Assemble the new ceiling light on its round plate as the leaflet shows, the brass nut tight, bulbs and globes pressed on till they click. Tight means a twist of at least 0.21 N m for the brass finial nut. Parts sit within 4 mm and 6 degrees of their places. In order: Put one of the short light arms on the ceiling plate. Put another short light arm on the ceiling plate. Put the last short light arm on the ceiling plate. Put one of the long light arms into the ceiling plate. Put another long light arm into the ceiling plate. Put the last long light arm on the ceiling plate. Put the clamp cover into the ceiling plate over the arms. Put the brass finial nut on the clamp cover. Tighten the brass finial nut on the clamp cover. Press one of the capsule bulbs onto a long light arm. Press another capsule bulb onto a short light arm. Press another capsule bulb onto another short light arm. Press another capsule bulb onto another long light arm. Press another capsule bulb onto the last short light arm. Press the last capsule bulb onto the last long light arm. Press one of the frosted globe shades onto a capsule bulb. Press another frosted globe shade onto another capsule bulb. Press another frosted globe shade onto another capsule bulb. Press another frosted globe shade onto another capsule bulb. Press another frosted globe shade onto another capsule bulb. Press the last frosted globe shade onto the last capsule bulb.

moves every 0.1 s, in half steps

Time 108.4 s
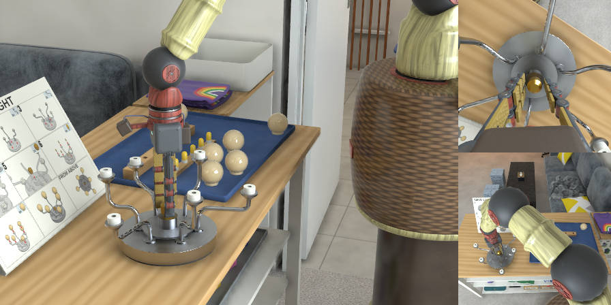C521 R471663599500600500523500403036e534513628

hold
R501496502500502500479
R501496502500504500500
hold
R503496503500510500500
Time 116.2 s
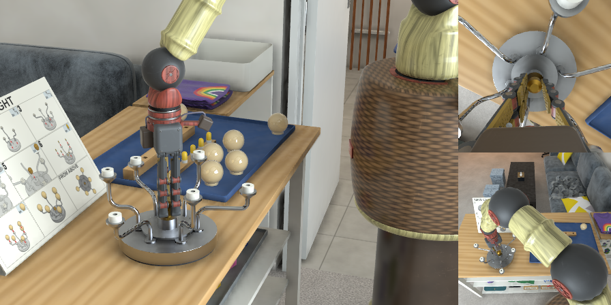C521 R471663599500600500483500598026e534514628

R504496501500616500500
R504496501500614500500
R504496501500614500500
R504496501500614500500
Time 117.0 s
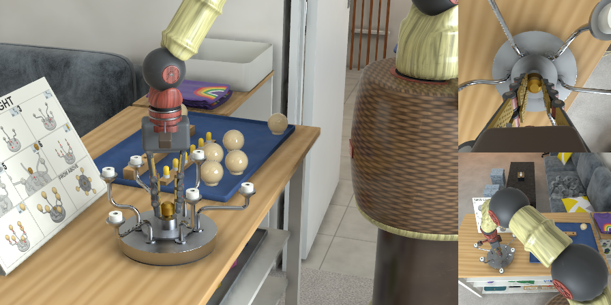C521 R471663599500600500600500501026e534514628

R502496501500606500500
R502496501500568500500
hold
hold
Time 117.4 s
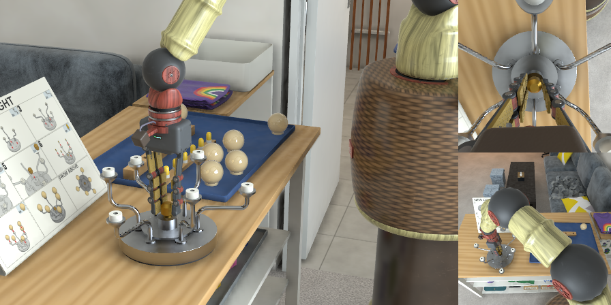C521 R471663599500600500588500453026e534514628

hold
R501496502500540500500
R501496502500572500500
R503496503500554500500
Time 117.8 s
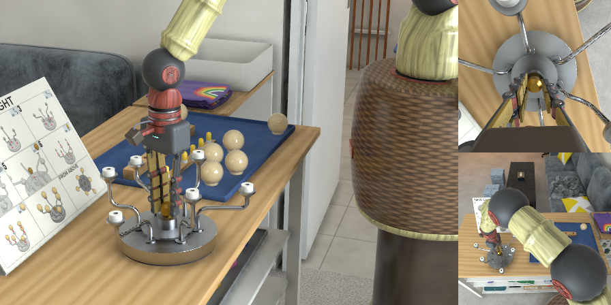C521 R471663598500600500573500432026e534514628

hold
R506496506500506500500
hold
R507496504500500500510
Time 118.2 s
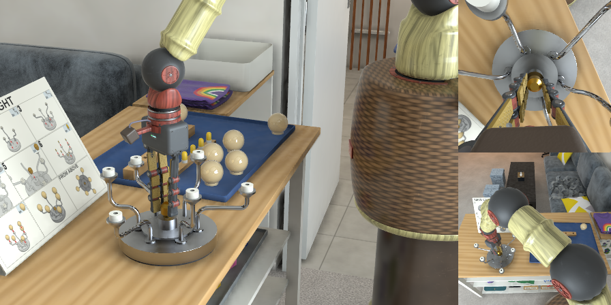C521 R471663598499600500567500426026e534514628

R505496504500498500500
R505496504500490500500
R505496506501454498500
R503496503500420500500
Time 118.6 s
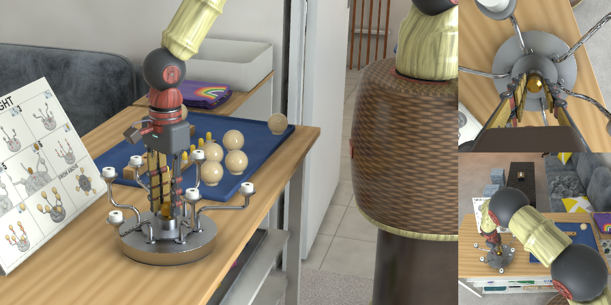C521 R471663599500600500577500436036e534514628

R502498501500404500500
R502498501500402500500
R501496502500402500500
R503496503500402500500
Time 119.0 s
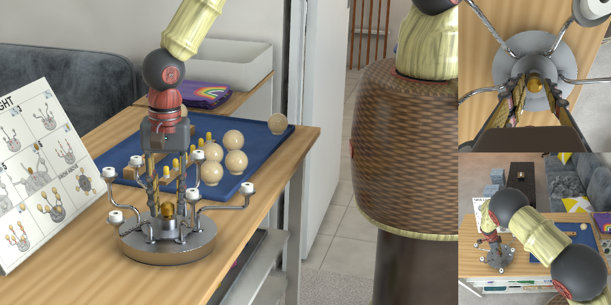C521 R471663599500600500600500504036e534514628

R503496503500402500500
R503496503500402500500
R501496502500402500500
R502496501500402500500
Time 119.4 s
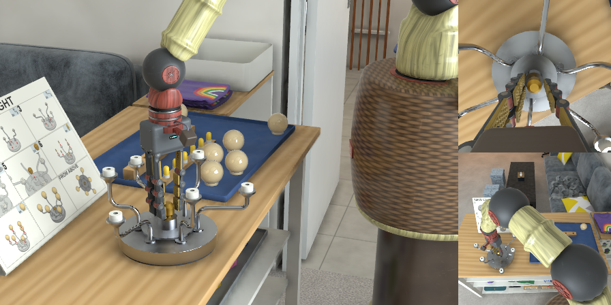C521 R471663599500600500571500571036e534514628

R502496501500402500500
R501496502500410500500
R501496502498444499500
R503496503498480499500
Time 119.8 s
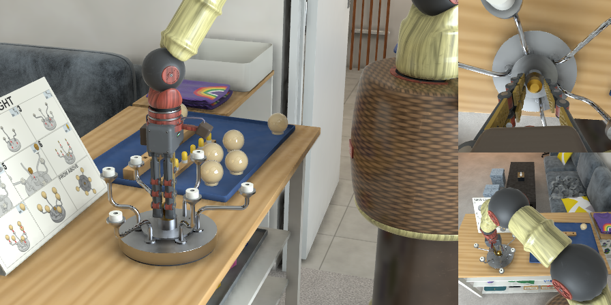C521 R471663599500600500517500598036e534514628

hold
hold
R502496501500504500479
hold
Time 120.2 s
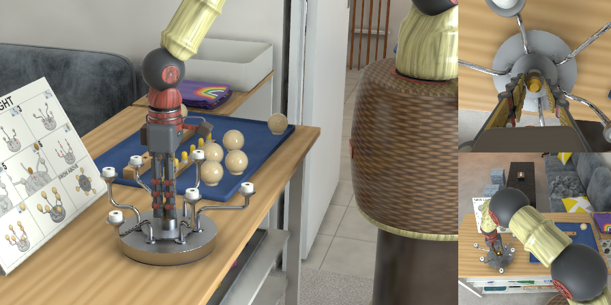C521 R471663599500600500517500599036e534514628

R501496502499502502500
R501496502499508502500
R503496503500544500500
R503496503500580500500
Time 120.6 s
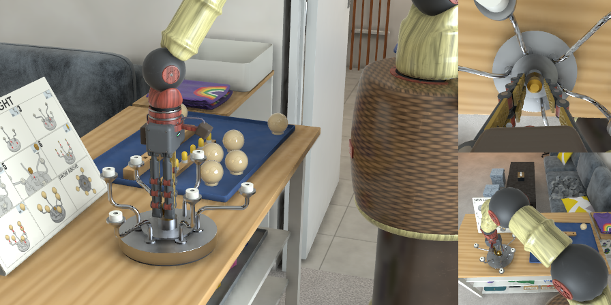C521 R471663599500600500532500595036e534514629

R502496501500596500500
R502496501500600500500
R502496501500600500500
R502496501500600500500
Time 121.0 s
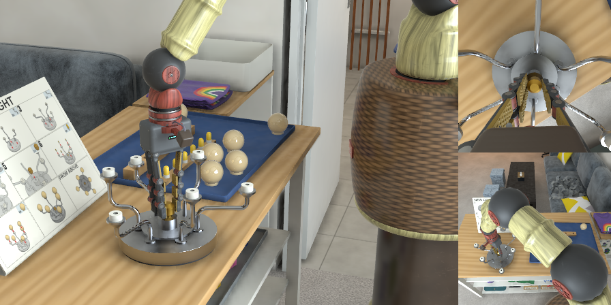C521 R471663599500600500587500549027e534514628

R501496502500602500500
R502496501499602502500
R501496502499602502500
R502496501498594499500
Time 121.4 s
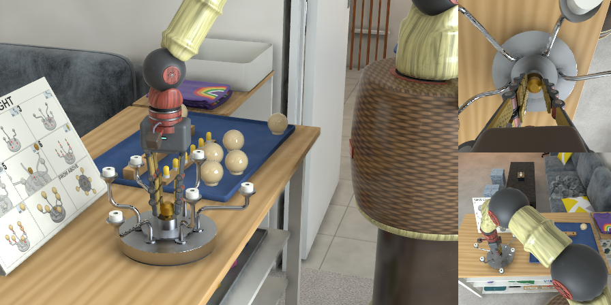C521 R471663599499600500597501476027e534514628

R501496502500560500500
R503496503499524502500
hold
R501496502500502500500
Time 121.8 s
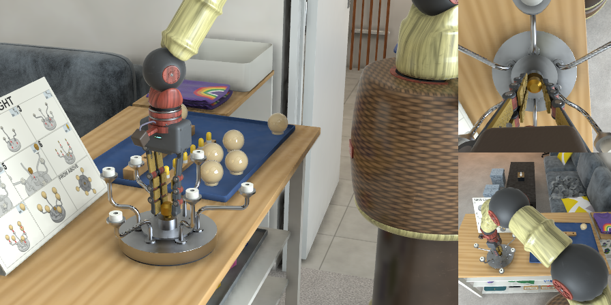C521 R471663599500600500587500451026e534514628

hold
hold
R501496502500538500500
R501496502500570500500
R501496502500552500500
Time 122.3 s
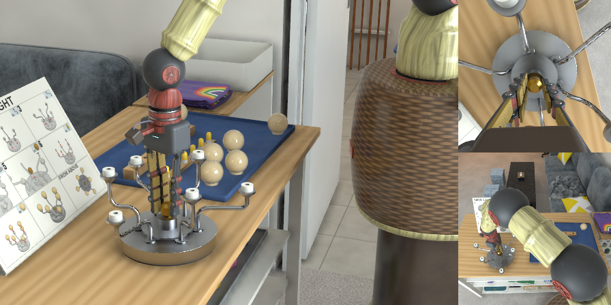C521 R471663599500600500573500431027e534514628

R505496504500520500500
R505496504500506500500
hold
R505496504500502500513
R505494504
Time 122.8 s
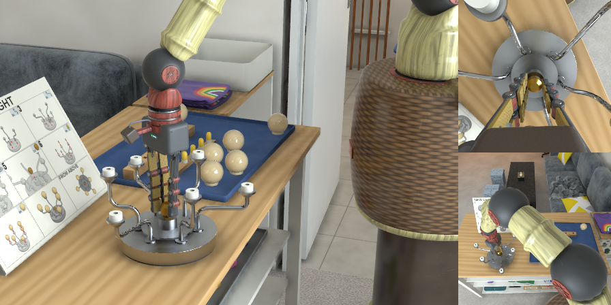C521 R471663599499600499566500425026e534514628

hold
hold
R505490504
R503470503
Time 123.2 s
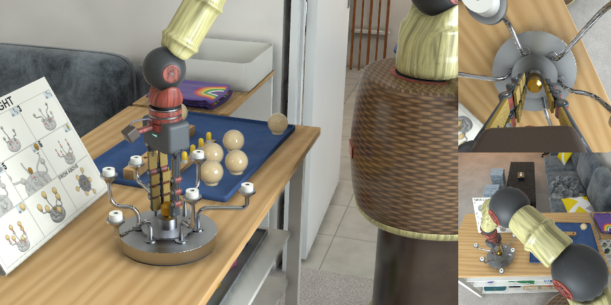C521 R472662599499600500566500425039e534513629

R501444502
R501414511500496500500
R501398525500490500500
R497408558500488500500
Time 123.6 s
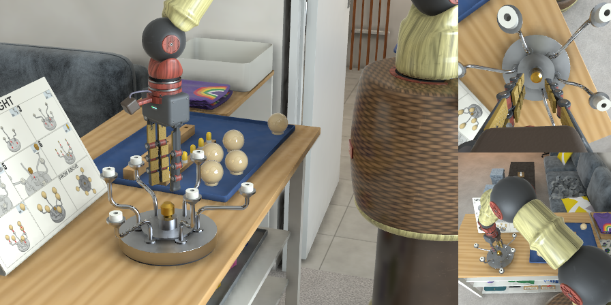C521 R471646601499600499569500427039e540502633

R496434589501486498500
R491468612501482498500
R489494624501480498500
R490514627501480498500
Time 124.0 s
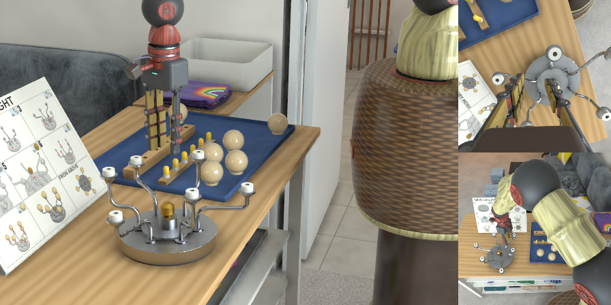C521 R469638624500600499577500436039e542495645

R492522623502478501500
R492526621502478501500
R492528623502480501500
R492536623502482501500
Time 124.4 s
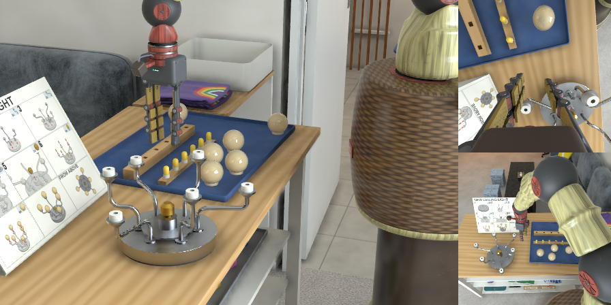C521 R466644650500600499586499449039e538497659

R491542619502482501500
R494558601502484501500
R496572580502488501500
R499570546501492502500
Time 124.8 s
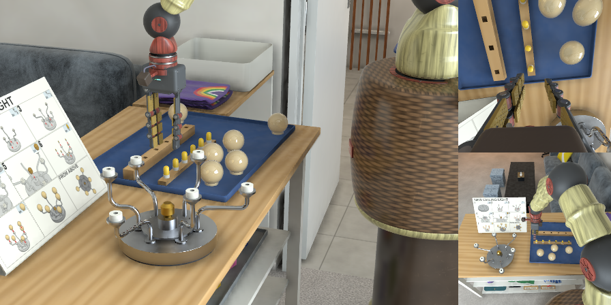C521 R464657672501600499591499460039e531506670

R499554516501496502500
R502528501
hold
hold
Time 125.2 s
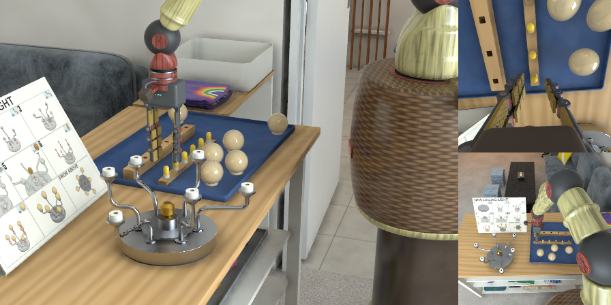C521 R464665674500600500592500461039e528512672

hold
R502514501500500500491
R502530501
R502536501
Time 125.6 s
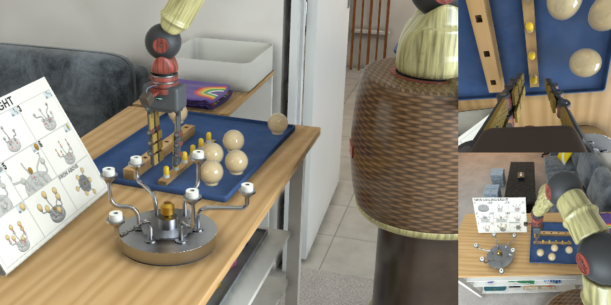C521 R464668674500600500592500461039e527514671

R500526500
R504514501
hold
hold
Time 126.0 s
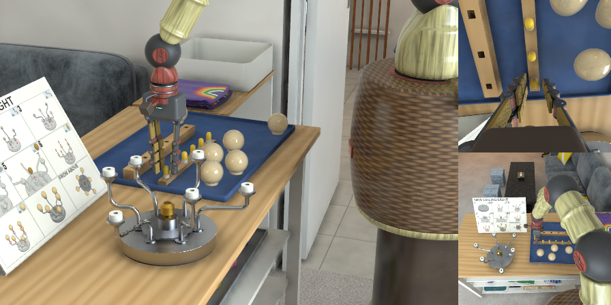C521 R464673674500600500592500461030e525517671

R502496501
hold
hold
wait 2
R502498501500500500470
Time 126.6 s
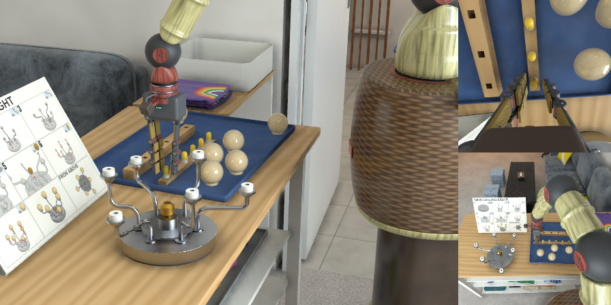C521 R464673674500600500592500461030e525517671

hold
hold
hold
hold
